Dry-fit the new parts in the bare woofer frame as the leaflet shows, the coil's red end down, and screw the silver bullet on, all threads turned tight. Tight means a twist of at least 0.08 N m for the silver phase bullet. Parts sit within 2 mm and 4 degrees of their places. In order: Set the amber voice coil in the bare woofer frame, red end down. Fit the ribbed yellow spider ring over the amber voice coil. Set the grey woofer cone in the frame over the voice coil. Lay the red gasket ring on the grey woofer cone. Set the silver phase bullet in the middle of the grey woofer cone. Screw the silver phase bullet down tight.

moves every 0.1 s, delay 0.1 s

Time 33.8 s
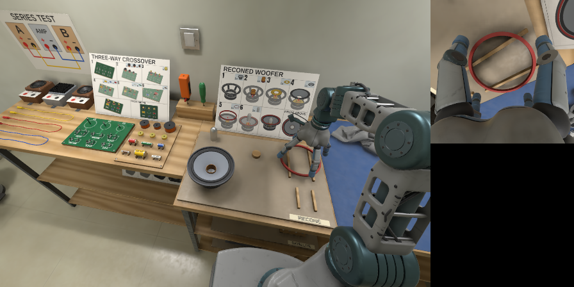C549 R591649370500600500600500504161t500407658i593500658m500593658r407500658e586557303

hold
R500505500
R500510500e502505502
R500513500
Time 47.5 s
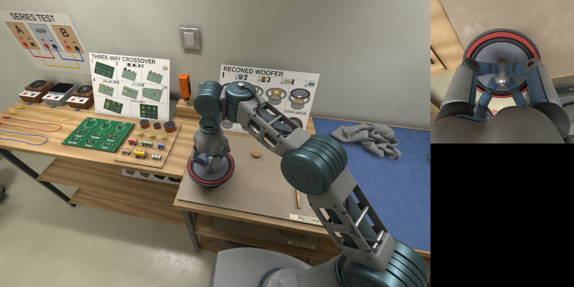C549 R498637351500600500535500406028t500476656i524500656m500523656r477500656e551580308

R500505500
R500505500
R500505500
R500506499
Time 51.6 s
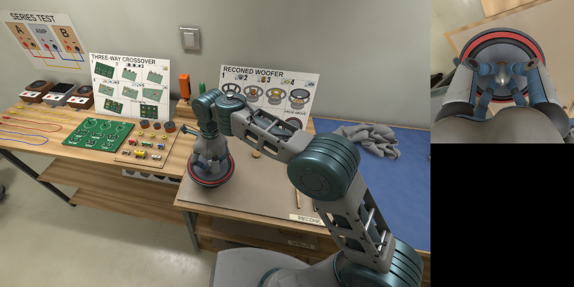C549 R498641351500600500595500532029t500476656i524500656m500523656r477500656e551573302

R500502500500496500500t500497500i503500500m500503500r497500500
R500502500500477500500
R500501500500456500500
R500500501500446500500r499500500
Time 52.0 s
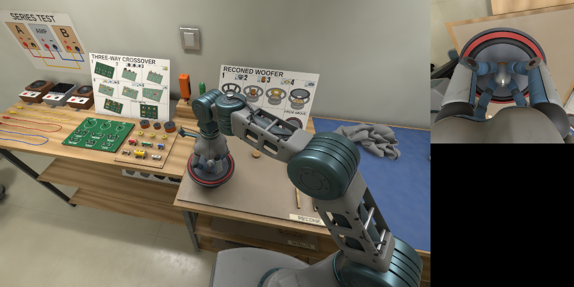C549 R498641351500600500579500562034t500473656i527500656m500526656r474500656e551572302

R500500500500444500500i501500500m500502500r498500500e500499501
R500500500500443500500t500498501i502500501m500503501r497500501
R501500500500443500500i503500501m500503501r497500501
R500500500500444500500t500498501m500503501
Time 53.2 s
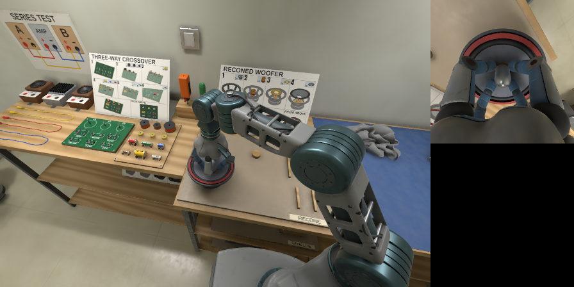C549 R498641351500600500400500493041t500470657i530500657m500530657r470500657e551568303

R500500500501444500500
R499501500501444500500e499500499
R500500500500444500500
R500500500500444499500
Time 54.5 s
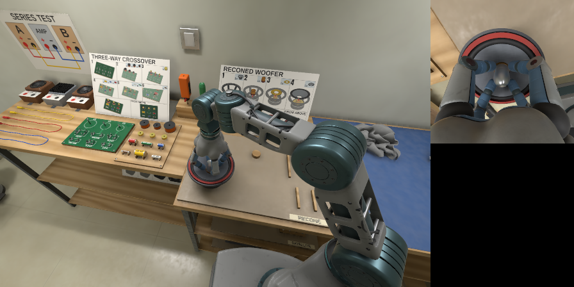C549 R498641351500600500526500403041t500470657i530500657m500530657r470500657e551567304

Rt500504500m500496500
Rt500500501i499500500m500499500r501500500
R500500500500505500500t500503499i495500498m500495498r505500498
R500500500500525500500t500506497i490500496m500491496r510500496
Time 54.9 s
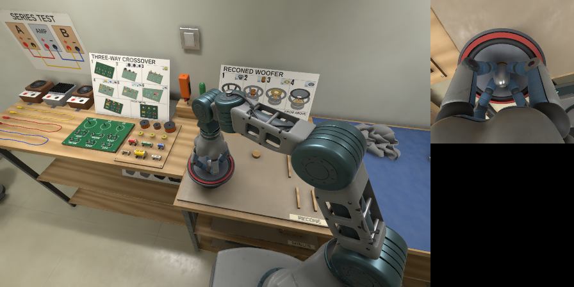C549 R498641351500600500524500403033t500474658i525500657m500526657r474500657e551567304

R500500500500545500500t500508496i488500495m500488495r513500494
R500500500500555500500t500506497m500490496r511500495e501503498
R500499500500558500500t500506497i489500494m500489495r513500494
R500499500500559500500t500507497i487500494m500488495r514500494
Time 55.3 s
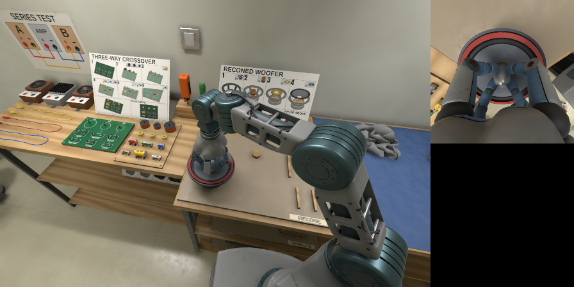C549 R498641351500600500460500408029t500476656i523500656m500524656r476500657e551568303

R500499501500558500500t500508497i486500494m500487494r515500493e500502499
R501499501500558500500
R501499501500558500500
R501499501500559500500e499504499
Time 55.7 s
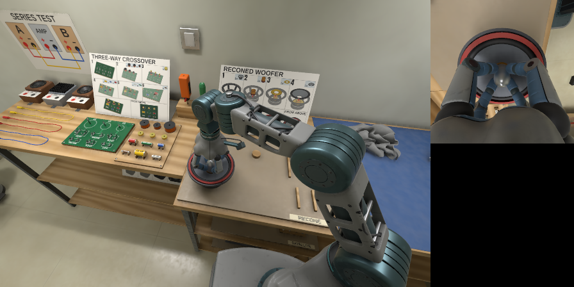C549 R498642351500600500404500472029t500476656i523500656m500523656r476500656e551568303

R501499500500559500500
R501499500500558500500
R501499500500558500500
R501499500500558500500e500503499
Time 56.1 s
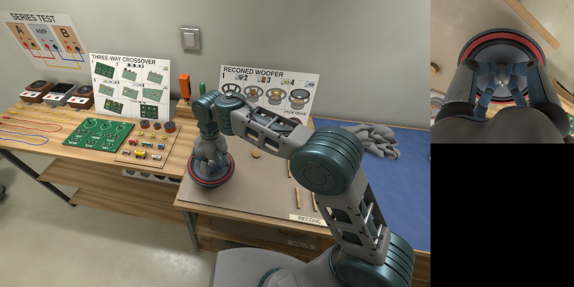C549 R498642351500600500417500555029t500476656i523500656m500523656r476500656e551569302

R501499500500558500500
R501499500499558500500
R501499500500558500500e499503500
R501499500500558500500
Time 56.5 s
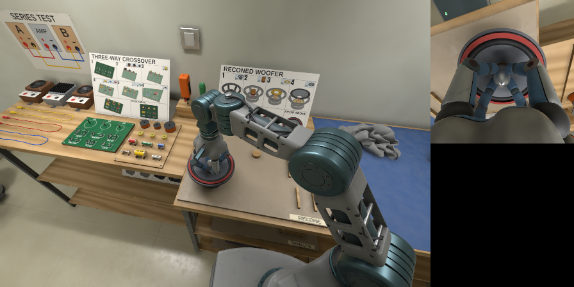C549 R498642351500600500489500599029t500476656i523500656m500523656r476500656e551571302

R501499500500559501500
R501499500500558500500e500505498
R501499499500558500500
R501499499500558500500
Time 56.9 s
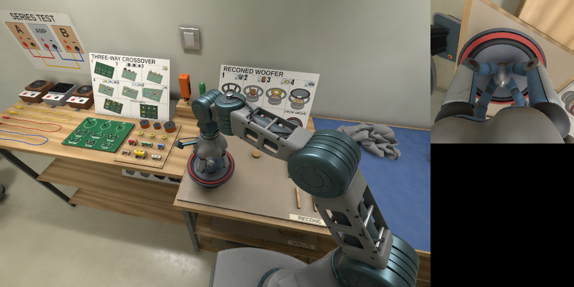C549 R498642351500600500577500564029t500476656i523500656m500523656r476500656e551572302

R501499500500558500500
R501499500500558500500e500504499
R501499500500554500500
R500499499500534500500
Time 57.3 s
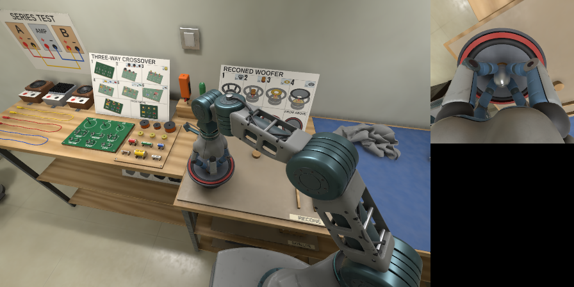C549 R498642351500600500600500495028t500476656i523500656m500523656r476500656e550574302

R500499500500513500500
hold
Rt500504499i491500496m500492497r510500496
hold
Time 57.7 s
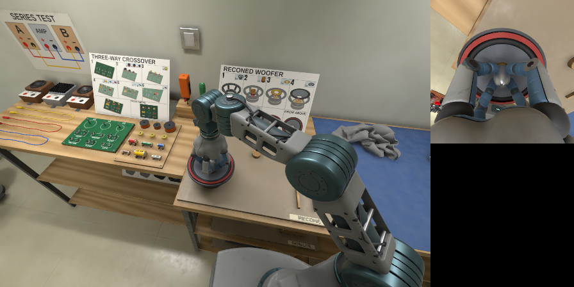C549 R498642351500600500597500474029t500475657i523500656m500524656r476500657e550574302

hold
Rt500504498
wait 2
Rt500502499i495500498m500496498r505500498
Rt500500501i501500500m500501500r499500500
R500499500500499500500t500498500i502500500m500502500r498500500
R500499500500495500500t500497500i503500500m500503500r497500500
R500499499500476500500
R500500499500455500500i502500500
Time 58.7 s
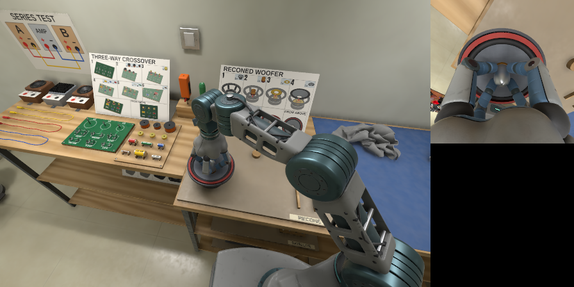C549 R498641351500600500598500482035t500473657i526500657m500526656r473500657e550573302

R500500500500444500500t500499500i502500500m500502500r499500500e500499500
R501500501500442500500i502500501m500502501r499500501
R501500500500441500500t500499501i502500501m500502501
R500500500500441500500r499500501e500498501
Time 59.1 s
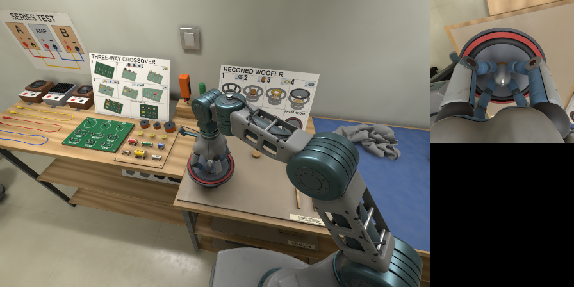C549 R498641351500600500580500560038t500471657i528500657m500528657r471500657e551572302

R499500500500442500500i501500500r499500500
R500500500500442500500
R500500500500442500500
R500500500500442500500e501498500
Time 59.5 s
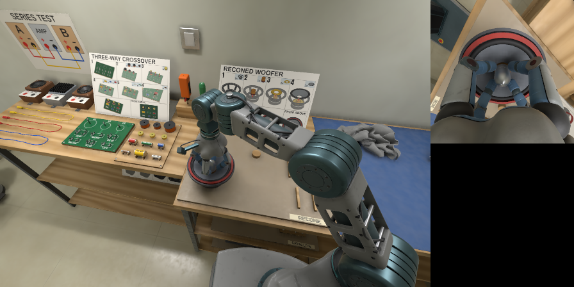C549 R498641351500600500505500600040t500471658i529500657m500529657r471500658e551570302

R500499500500442500500
R501500500500442499500
R500500500500441500500e500499501
R499500500500441500500
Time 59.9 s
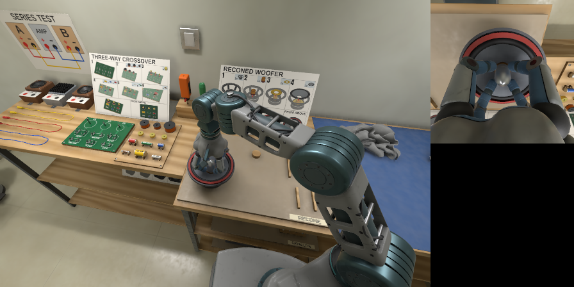C549 R498641351500600500427500568040t500471658i529500657m500529657r470500658e551569303

R500500499500442500500
R500500500500442500500
R500500500500442500500e500499500
R500500500501442500500
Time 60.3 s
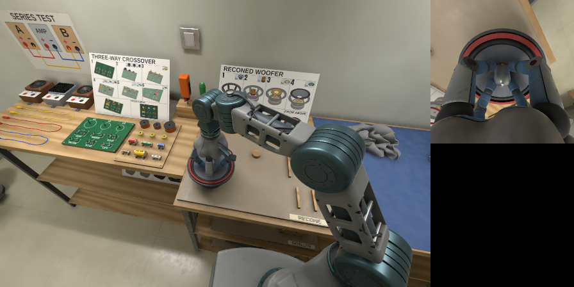C549 R498641351499600500401499487040t500471658i529500657m500529657r470500658e551568303

R500500500501442500500
R500499500500442500500e500499501
R500500500500441499500
R500500500501442500500
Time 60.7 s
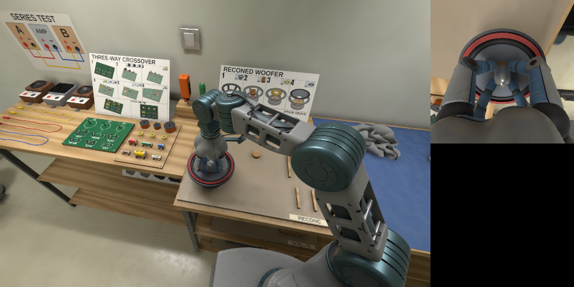C549 R498641351500600499446499416039t500471658i529500657m500529657r470500658e551568303

R500500500500442500500
R500500500500446500500e500500500
R500500500500466500500
R500499499500487500500
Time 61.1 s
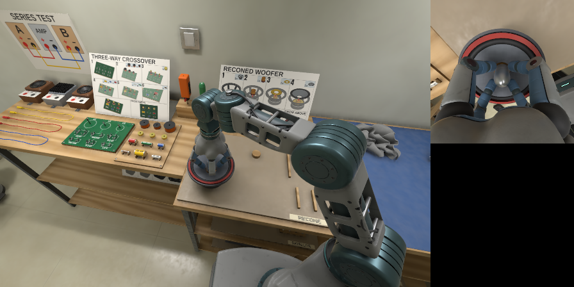C549 R498641351500600500523500403039t500471658i529500657m500529657r470500658e551567304

hold
R500500500
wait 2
R500501500
hold
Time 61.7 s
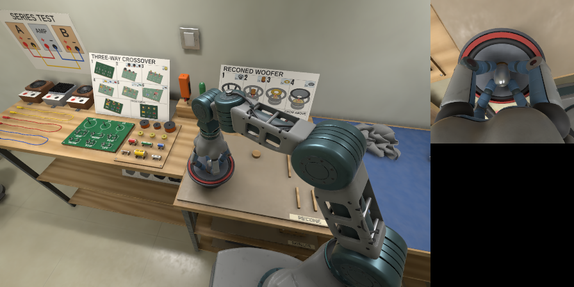C549 R498641351500600500528500404039t500471658i529500657m500529657r470500658e551567304

hold
hold
Rt500506500i495500500m500495500r505500500
hold
R500500500500501500500i495500500r505500500
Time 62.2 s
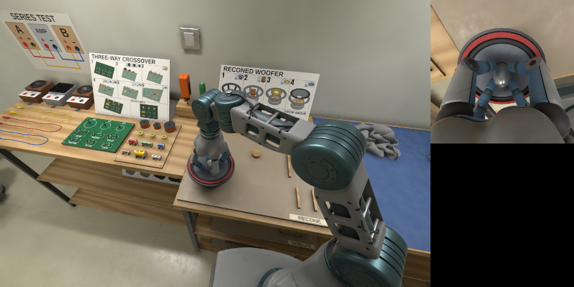C549 R498641351500600500528500404032t500475658i526500657m500526657r473500658e551567304

R500500500500505500500t500502499i498500499m500498499r503500499
R501500500500524500500t500506497i493500497m500492497r508500496
R501500500500545500500t500509495i488500494m500487494r513500493
R501500500500556500500t500510496i487500494m500486494r514500494e500503499
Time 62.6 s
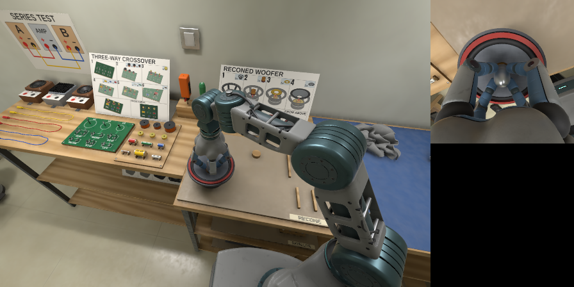C549 R498642351500600500493500400029t500476657i523500656m500524657r476500657e551567304

R500499500500558500500t500510495i487500494m500486493r514500493
R500499500500559500500
R500499500500559500500r514500493e499503499
R501499500500558500500t500509496
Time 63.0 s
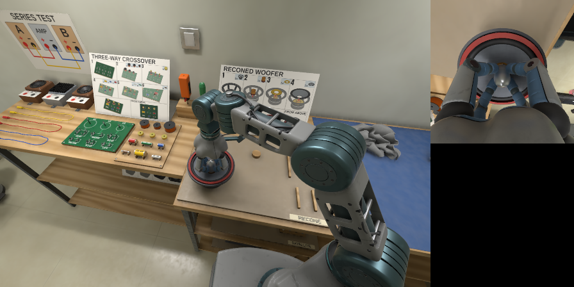C549 R498642351500600500419500441028t500477657i523500656m500524656r476500656e551568303

R501499500500558500500r514500494
R501499500500558500500
R501499500500558500500e499504499
R501499500500559500500
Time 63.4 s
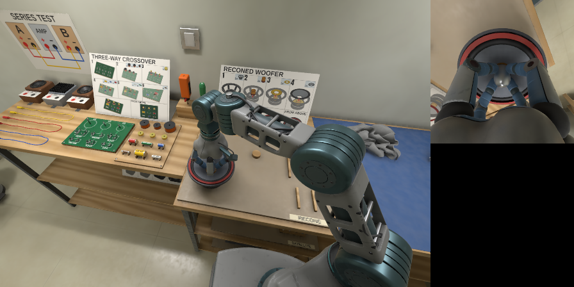C549 R498642351500600500403500524028t500477657i523500656m500524656r476500656e551569302

R501499500500559500500
R501499501500558500500
R501499500500558500500e499505499
R501499500500559500500
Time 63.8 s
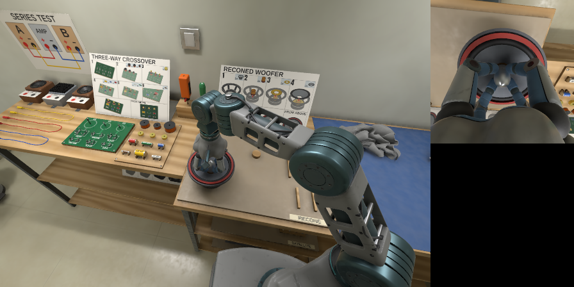C549 R498642351500600500456500590028t500477657i523500656m500524656r476500657e551570302

R501499500500559500500
R501499500500558501500
R501499500500558501500
R501499500500558500500e499505499
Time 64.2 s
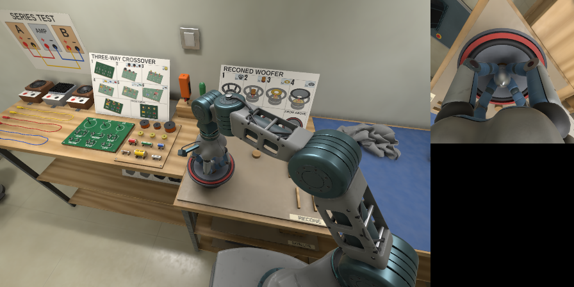C549 R498642351500600500541500591028t500477657i523500656m500524656r476500656e551571302

R501499500499558500500
R501499500500558500500
R501499500500558500500
R501499500500559500500e500505499
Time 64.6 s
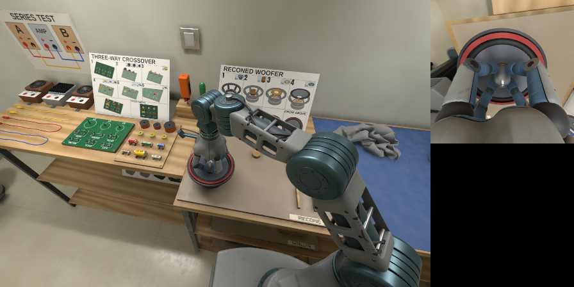C549 R498642351500600500596500527028t500477657i523500656m500523656r476500657e550573302

R501499500500555500500
R501499500500534500500
R501499500500512500500
hold
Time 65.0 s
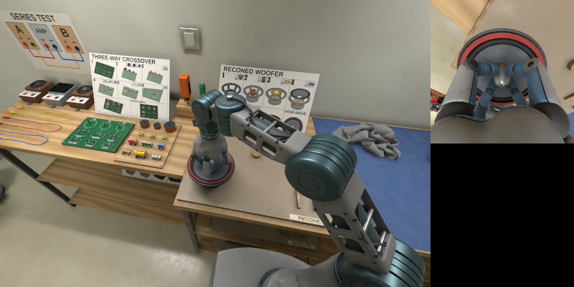C549 R498642351500600500597500475028t500477657i523500656m500523656r476500657e550574302

hold
Rt500507497i490500495m500489495r511500495
Rt500502499i497500499m500496499r504500499
Rt500499500i501500500m500501500r499500500
R501499500500496500500t500497500i503500500m500503500r497500500
R500499500500476500500i503500500m500503500r497500500
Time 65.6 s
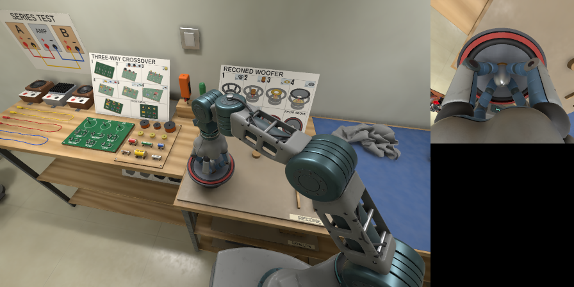C549 R498642351500600500597500477032t500474657i525500657m500525657r474500657e550574302

R500500500500454500500
R500500499500443500500t500499500i501500500m500501500e501499498
R500500500500442500500
R500500500500442500500t500499500i501500500m500501500
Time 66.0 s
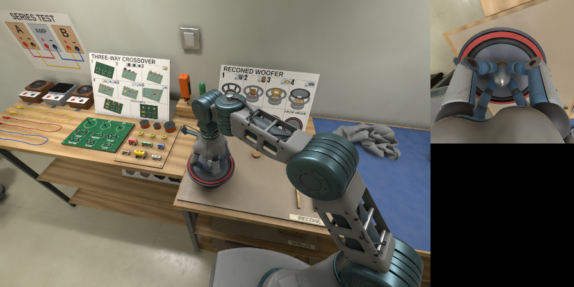C549 R498642351500600500586500551035t500472657i527500656m500527657r472500657e550573302

R499500500500441500500
R500500500500441500500t500499500r499500500e500499500
R500499500500442500500i502500500m500502500
R500500500500442500500t500499501i502500501m500502501r498500501
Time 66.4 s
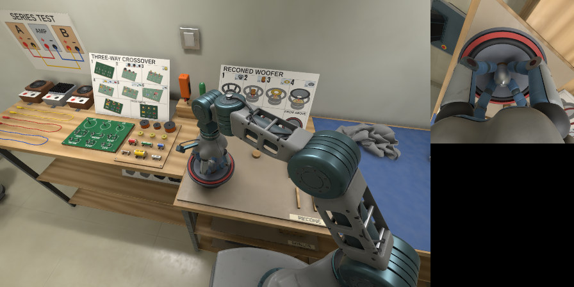C549 R498642351500600500516500599038t500472657i528500657m500528657r472500657e551571302

R500500500500441500500
R500500500500442500500t500499500r499500500e500499501
R500499500500442500500
R500500500500442500500
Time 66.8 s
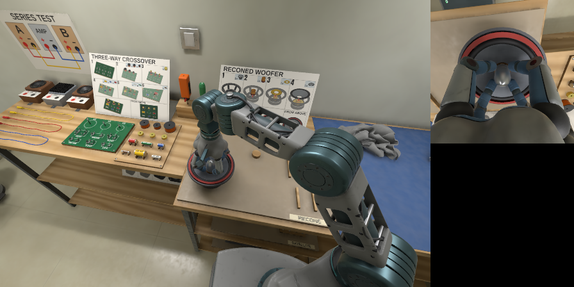C549 R498642351500600500434500575040t500470657i530500657m500530658r471500658e551570303

R500500500500442500500
R500500500500442499500e499499500
R500500499500442499500
R500500499500442500500
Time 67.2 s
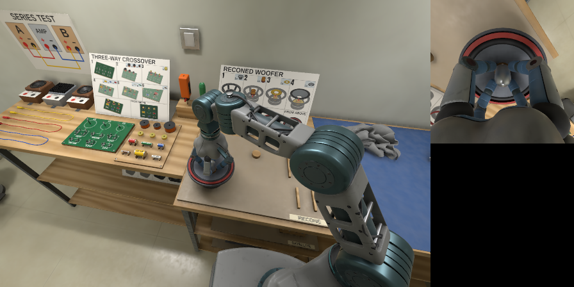C549 R498642351500600500400500498041t500470657i530500657m500530658r471500657e551569303

R500500500500441500500e501499499
R500500500500441500500
R500500500500442500500
R500500501500442500500
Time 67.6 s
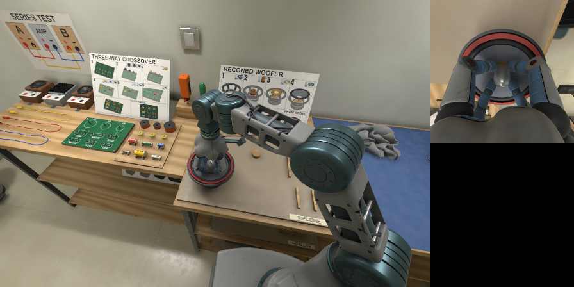C549 R498642351500600499438500422041t500470657i530500657m500530658r471500657e551568304

R500500500501442500500e499499499
R500499499501442500500
R500499499500446500500
R500500501500466500500
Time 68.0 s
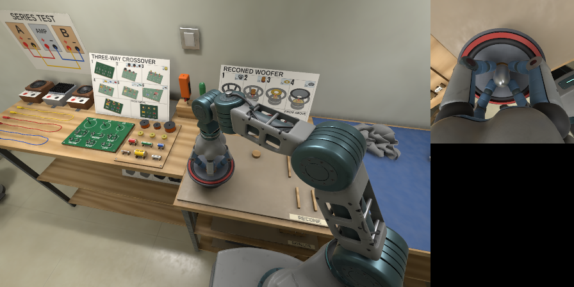C549 R498641351500600500518500402041t500470657i530500657m500530658r471500657e551567304

R500501501500488500500
hold
hold
Rt500504500i495500500m500494500r505500500
hold
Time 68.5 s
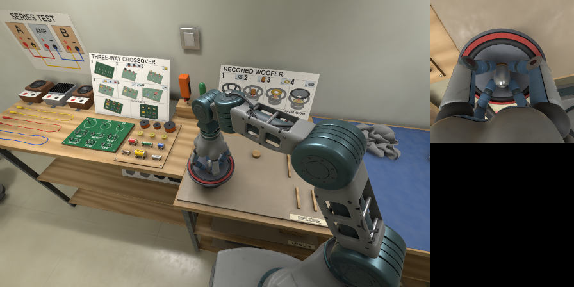C549 R498642351500600500528500404040t500470657i530500657m500530658r471500657e551566304

Rt500504500i495500500
R500500500500504500500t500501500i498500499m500498499r502500499
R500500500500524500500t500503498i494500497m500493496r507500497
R500500500500546500500t500506497i489500495m500488494r511500495e500504498
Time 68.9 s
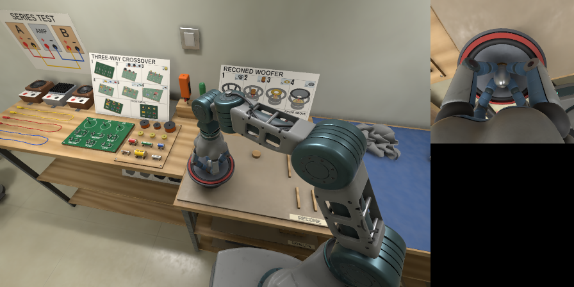C549 R498642351500600500522500402032t500474657i525500657m500525658r474500657e551566304

R500500500500556500500t500506497m500488495r512500495
R500499500500558500500t500506498i489500495m500487495r512500495
R500499501500558500500t500507497i487500494m500486494r514500494
R501499500500559500500m500485493r514500493e500504499
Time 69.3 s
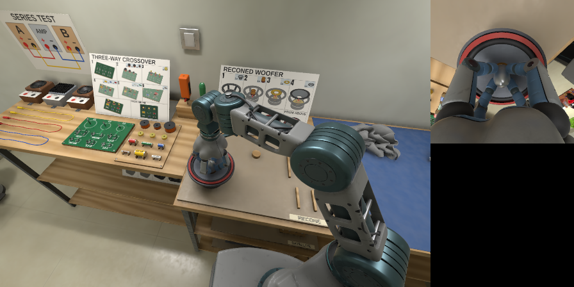C549 R498642351500600500443500418029t500476656i523500656m500523657r476500657e551568303

R501499500500559500500t500507497i486500494
R501499501500558500500
R501499501500558500500i487500494
R501499501500559500500e500504499
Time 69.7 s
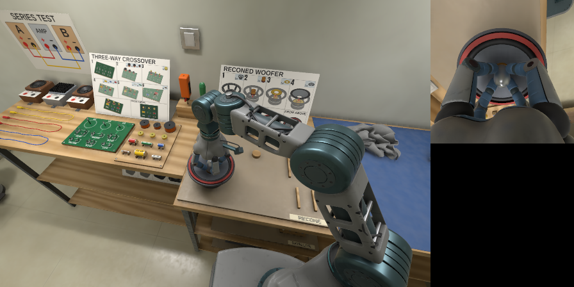C549 R498642351500600500400500491028t500476656i523500656m500523657r476500656e551568303

R501499500500559500500
R501499500500558500500
R501499500500558500500
R501499500500558500500e500503499
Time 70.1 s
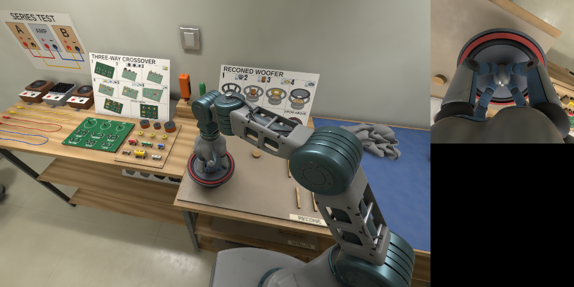C549 R498642351500600500429500571028t500476656i523500656m500523657r476500656e551569303

R501499500500558500500
R501499500500558500500
R501499500500559500500e500505498
R501499500500559500500
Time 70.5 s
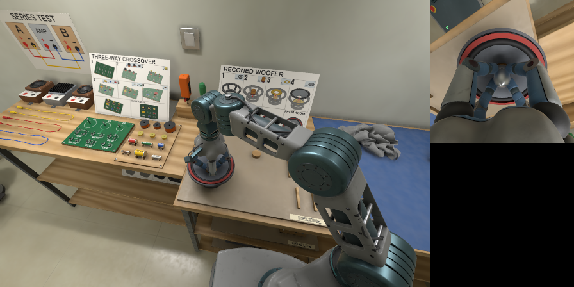C549 R498642351500600500509500600028t500476656i523500656m500523657r476500656e550571302

R501499500500558500500
R501499500500558500500
R501499499500558500500e501504498
R501499499500558500500
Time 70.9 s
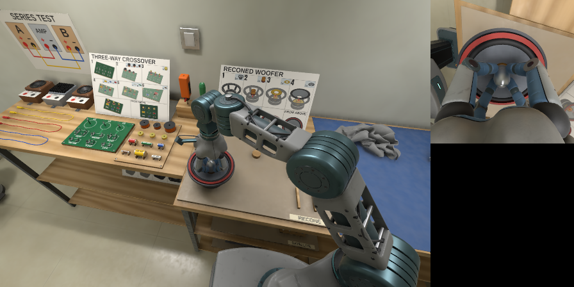C549 R498642351500600500582500557028t500476656i523500656m500523657r476500656e550573302

R501499500500558500500
R501499500500554500500e500504499
R501499500500534500500
R500499499500513500500
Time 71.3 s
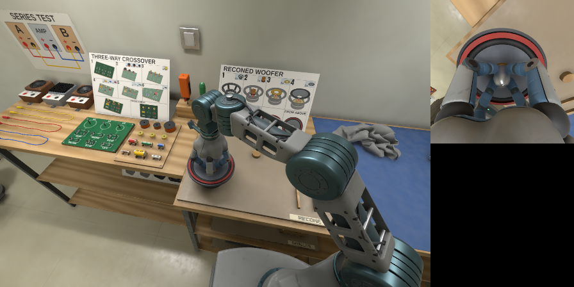C549 R498642351500600500598500480028t500476656i523500656m500523657r476500656e550574302

hold
Rt500503499i491500496m500491496r509500496
Ri494500497m500493497r507500497
Rt500501500i498500499m500498499r502500499
Rt500499500i501500500m500501500r499500500
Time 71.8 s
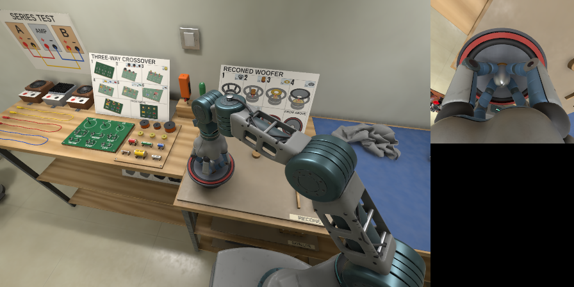C549 R498642351500600500597500475030t500475656i524500656m500524657r475500657e550574302

R501499500500499500500t500497500i503500500m500503500r497500500
R501499500500495500500i502500500
R500500500500476500500
R500500500500455500500
R500500500500444500500i502500500m500502500r499500500
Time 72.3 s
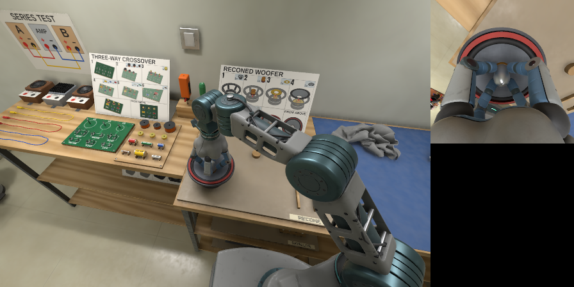C549 R498642351500600500600500500035t500473656i526500657m500526657r473500656e550573302

R500499500500442500500t500499501i503500501m500503501r498500501e500498500
R500500500500442500500t500498501
R500500500500441500500i502500501
R500500500500441500500r499500500e500499500
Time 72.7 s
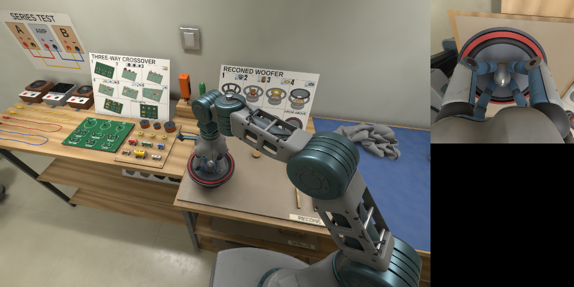C549 R498642351500600500565500576039t500471657i529500657m500529657r471500657e551571302

R500500500500442500500t500499500i501500500m500501500r499500500
R500500500500442500500i501500500
R500500500500442500500
R500500500500442500500e500499501
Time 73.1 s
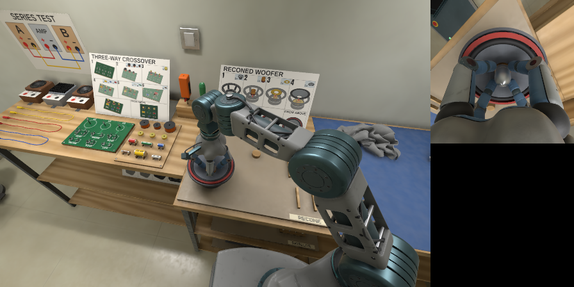C549 R498642351500600500483500598041t500470657i530500658m500530658r470500657e551570302

R500499500500442500500
R500500500500442500500
R500500500500441500500
R500500500500441499500e499499500
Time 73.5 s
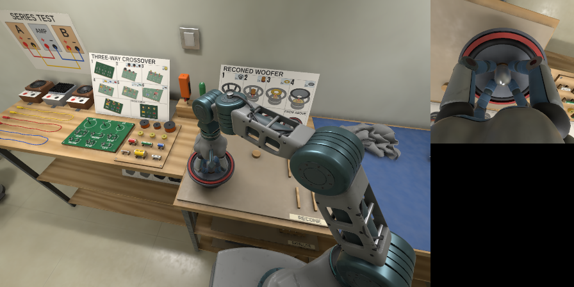C549 R498642351499600500413500550041t500470657i530500658m500530658r470500657e551569303

R500500500500442500500
R500500500500442500500
R500500500500442500500
R499500500501442500500e499500499
